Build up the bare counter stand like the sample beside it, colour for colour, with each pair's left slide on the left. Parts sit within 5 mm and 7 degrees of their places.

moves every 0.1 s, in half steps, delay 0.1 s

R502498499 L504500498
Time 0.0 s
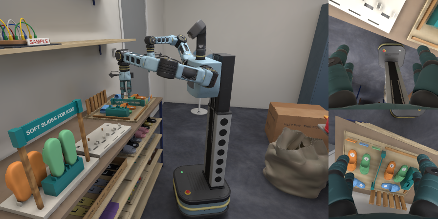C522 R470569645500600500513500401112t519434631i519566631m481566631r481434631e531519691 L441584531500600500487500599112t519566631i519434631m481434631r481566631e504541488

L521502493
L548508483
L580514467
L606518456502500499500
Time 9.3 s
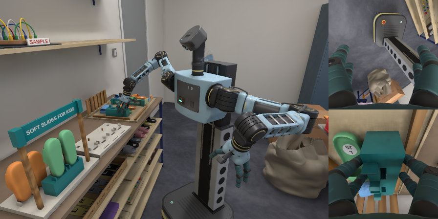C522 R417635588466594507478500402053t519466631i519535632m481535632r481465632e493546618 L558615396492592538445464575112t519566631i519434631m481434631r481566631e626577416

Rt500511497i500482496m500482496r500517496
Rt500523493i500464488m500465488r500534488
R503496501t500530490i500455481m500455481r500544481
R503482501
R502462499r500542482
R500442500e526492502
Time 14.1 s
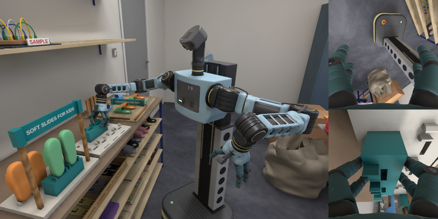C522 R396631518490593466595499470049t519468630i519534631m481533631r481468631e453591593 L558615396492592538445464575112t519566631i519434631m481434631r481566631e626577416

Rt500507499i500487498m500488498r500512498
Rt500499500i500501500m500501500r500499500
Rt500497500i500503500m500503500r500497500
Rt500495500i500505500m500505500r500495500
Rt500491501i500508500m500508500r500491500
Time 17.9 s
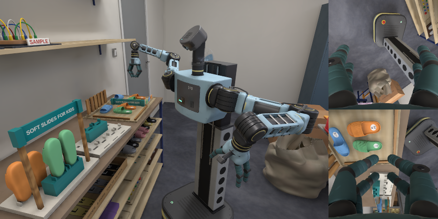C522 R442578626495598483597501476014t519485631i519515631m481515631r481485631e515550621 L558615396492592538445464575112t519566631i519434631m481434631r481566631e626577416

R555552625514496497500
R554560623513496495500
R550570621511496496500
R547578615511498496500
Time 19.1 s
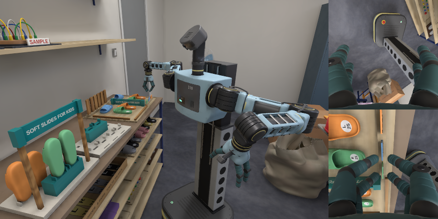C522 R461625671499600498598500480014t519485631i519515631m481515631r481485631e520565624 L558615396492592538445464575112t519566631i519434631m481434631r481566631e626576416

R501564502e499530503
Re501520502
hold
hold
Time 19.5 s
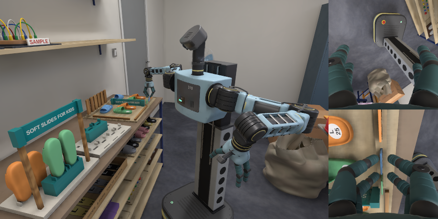C522 R461633671499600499598501480014t519485631i519515631m481515631r481485631e520569624 L558615396492592538445464575112t519566631i519434631m481434631r481566631e626576416

hold
hold
R496514500
R491526500502498499500
R491534500
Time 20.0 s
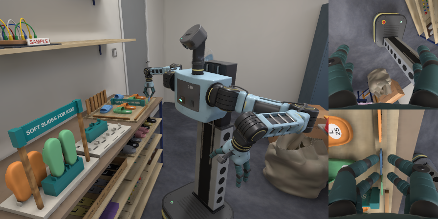C522 R461633671499600499598501480014t519485631i519515631m481515631r481485631e520569624 L558615396492592538445464575112t519566631i519434631m481434631r481566631e626576416

R495532498
R499522498
hold
hold
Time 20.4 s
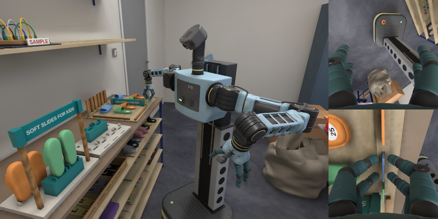C522 R460639671500600500598500481014t519485631i519515631m481515631r481485631e518571624 L558615396492592538445464575112t519566631i519434631m481434631r481566631e626576416

Rt500505500i500495500m500496500r500505500
hold
Ri500495500m500496500r500505500
Rt500505500i500495500m500496500r500505500
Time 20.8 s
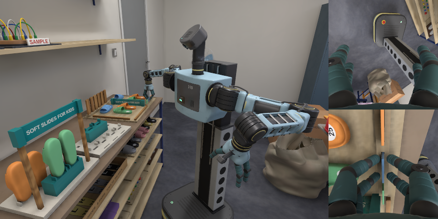C522 R460639671500600500598500481006t519489631i519512631m481513631r481488631e518571624 L558615396492592538445464575112t519566631i519434631m481434631r481566631e626576416

R500500500t500505500i500495500m500496500r500505500
Rt500505500i500495500m500496500r500505500
Rt500499500i500499500m500496500r500502500
Rt500505498i500491496m500493497r500508497
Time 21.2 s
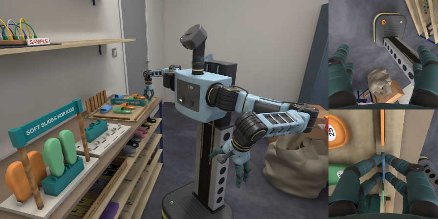C522 R460639671500600500598500481001t519492632i519509632m481510631r481492632e518571624 L558615396492592538445464575112t519566631i519434631m481434631r481566631e626576416

Rt500511494i500482490m500485492r500516491
Rt500516492i500477487m500479488r500522487
R499496498
R499480498
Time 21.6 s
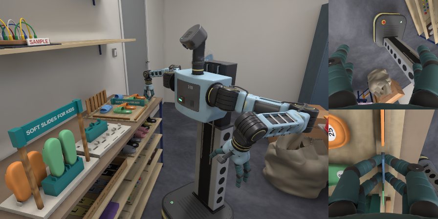C522 R460639672500600500598500481000t519493631i519507631m481508630r481493631e518571624 L558615396492592538445464575112t519566631i519434631m481434631r481566631e626576416

R498458496t500514493
R498430488
R494412472e519466494
R488412440e527466492
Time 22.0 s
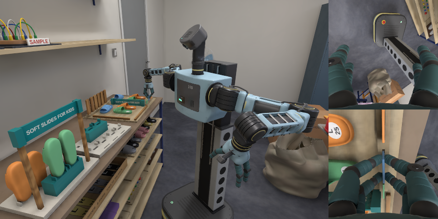C522 R459634671500600500598500481000t519493631i519507631m481508630r481494631e519569624 L558615396492592538445464575112t519566631i519434631m481434631r481566631e626576416

R481422408e534472491
R477438383e535478490
R474450370
R472464365
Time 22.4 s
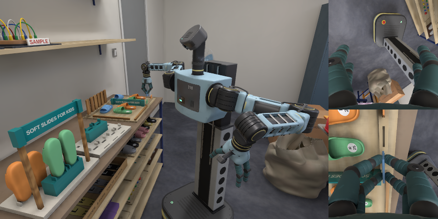C522 R456619656499600501598501481000t519493631i519507631m481508630r481494631e526562622 L558615396492592538445464575112t519566631i519434631m481434631r481566631e626576416

R470470362
R470476359497502499500
R470480359e494492501
R470484359e482498505
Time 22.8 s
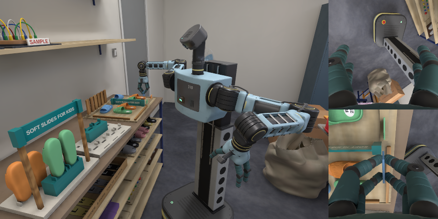C522 R452614633500600501598501481000t519493631i519507631m481508630r481494631e527559621 L558615396492592538445464575112t519566631i519434631m481434631r481566631e626576416

R470486359497502499500e468500508
R470488359
R470490359
R470492359497502499500
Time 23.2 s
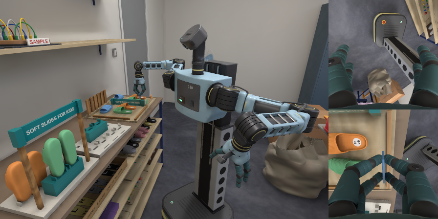C522 R447611610500600501598500480000t519493631i519507631m481508630r481494631e521559623 L558615396492592538445464575112t519566631i519434631m481434631r481566631e626576416

R472494358
R472496358e409506509
R472498358496502502500e394514501
R469500357
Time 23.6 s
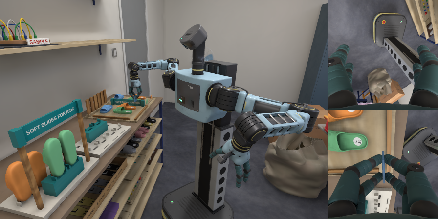C522 R443610590500600501598500479000t519493631i519507631m481508630r481494631e510558624 L558615396492592538445464575112t519566631i519434631m481434631r481566631e626576416

R469500357496504502500
R471502356
R472502358497504499500
R472504358
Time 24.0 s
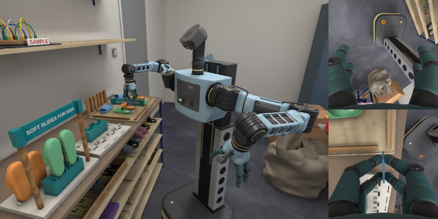C522 R438610567500600501597501477000t519493631i519507631m481508630r481494631e490561622 L558615396492592538445464575112t519566631i519434631m481434631r481566631e626576416

R472506358
R472508358498502501500
R472510358498504501500
R472510358
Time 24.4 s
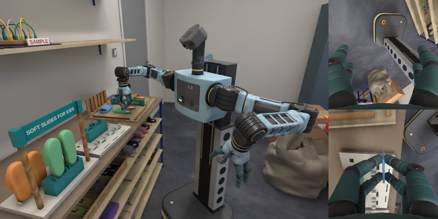C522 R433611543501600501597500476000t519493631i519507631m481508630r481494631e466569611 L558615396492592538445464575112t519566631i519434631m481434631r481566631e626576416

R473512360496504502500e407542380
R473514360
R474518361498504501500
R474522361
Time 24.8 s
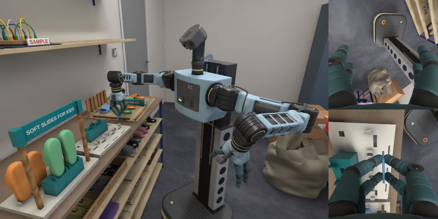C522 R428613520501600501597500474000t519493631i519507631m481508630r481494631e449577591 L558615396492592538445464575112t519566631i519434631m481434631r481566631e626576416

R475526363498504501500
R474532366
R474540370
R476556381499504503500
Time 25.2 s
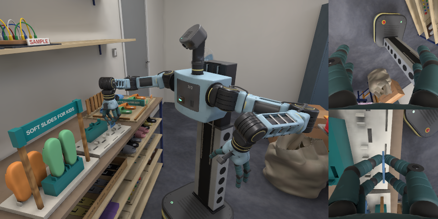C522 R423618494502600501596499472000t519493631i519507631m481508630r481494631e440582563 L558615396492592538445464575112t519566631i519434631m481434631r481566631e626575416

R481572399
R487580434
R493576467
R497554490
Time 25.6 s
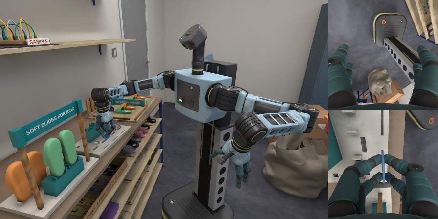C522 R420630478501600501595499470000t519493631i519507631m481508630r481494631e441586551 L558615396492592538445464575112t519566631i519434631m481434631r481566631e626576416

hold
R499510503
R499502503498500501500
hold
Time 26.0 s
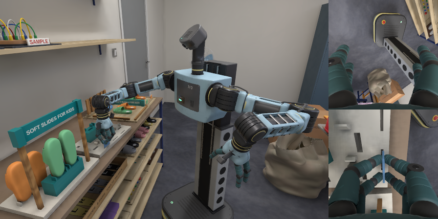C522 R420635478500600501595500470000t519493631i519507631m481508630r481494631e441587551 L558615396492592538445464575112t519566631i519434631m481434631r481566631e626576416

hold
R502500504
hold
hold
hold
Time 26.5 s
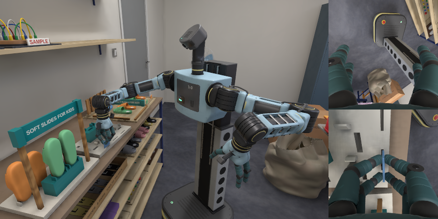C522 R420635478500600500595500470000t519493631i519507631m481508630r481494631e441587551 L558615396492592538445464575112t519566631i519434631m481434631r481566631e626576416

R499498503
R497494504499504498500
R496492505496504497500
hold
hold
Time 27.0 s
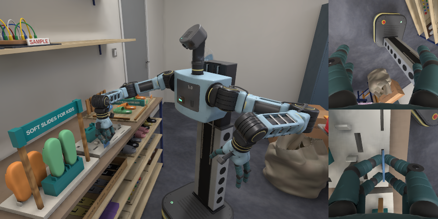C522 R419634478501600499595499469000t519493631i519507631m481508630r481494631e441587551 L558615396492592538445464575112t519566631i519434631m481434631r481566631e626576416

R499504503
R499510503
R499514503
R502514504
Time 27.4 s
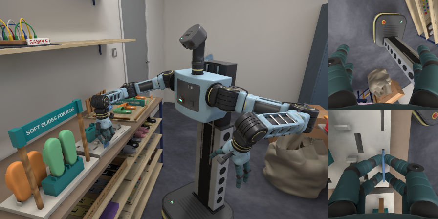C522 R419635478501600499595498469000t519493631i519507631m481508630r481494630e441587552 L558615396492592538445464575112t519566631i519434631m481434631r481566631e626575416

R502516504
R499520503
R499522503
hold
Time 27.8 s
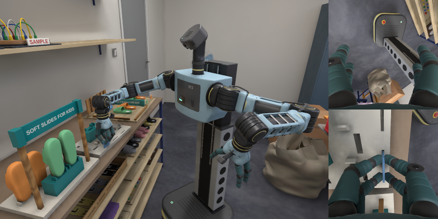C522 R419636478501600498595499468000t519493631i519507631m481508630r481494630e441588552 L558615396492592538445464575112t519566631i519434631m481434631r481566631e626575416

R498500501500500500500
R498500501502500499500
hold
hold
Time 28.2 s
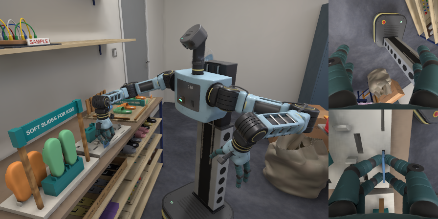C522 R419636478501600498595498468000t519493631i519507631m481508630r481494630e441588552 L558615396492592538445464575112t519566631i519434631m481434631r481566631e626576416

R501502502
hold
R501502502502500499500
R500498500505500497500
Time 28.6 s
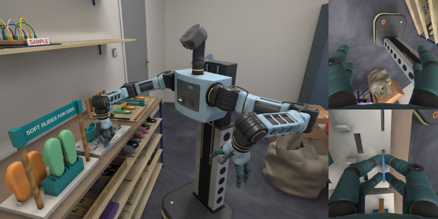C522 R419636478501600498595498469000t519493631i519507631m481508630r481494630e441588552 L558615396492592538445464575112t519566631i519434631m481434631r481566631e626575416

R502494499507500496500
R500492500
hold
hold
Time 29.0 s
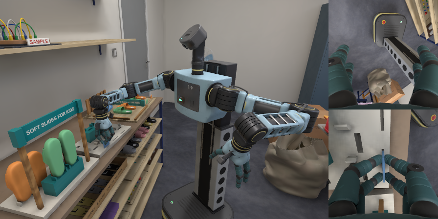C522 R419635478503600501595498468000t519493631i519507631m481508630r481494630e441587550 L558615396492592538445464575112t519566631i519434631m481434631r481566631e626576416

R502498504
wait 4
R500500504
hold
hold
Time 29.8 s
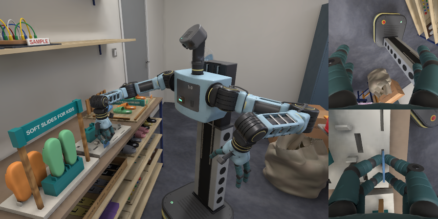C522 R419635478503600501595498468000t519493631i519507631m481508630r481494630e441587550 L558615396492592538445464575112t519566631i519434631m481434631r481566631e626576416

hold
R502498504
hold
R502498504499502503500
R501502502
R501506502
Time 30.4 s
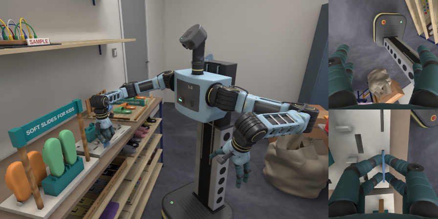C522 R419635478502600501595499468000t519493631i519507631m481508630r481494630e441587550 L558615396492592538445464575112t519566631i519434631m481434631r481566631e626576416

R501512502
R501514502
R502516504
R500520504
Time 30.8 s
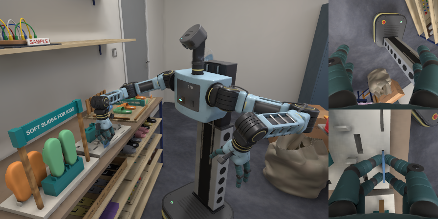C522 R419636478501600501595499468000t519493631i519508631m481508630r481494630e441587551 L558615396492592538445464575112t519566631i519434631m481434631r481566631e626575416

R499520503
hold
R498502501500500500500
R498500501502500499500
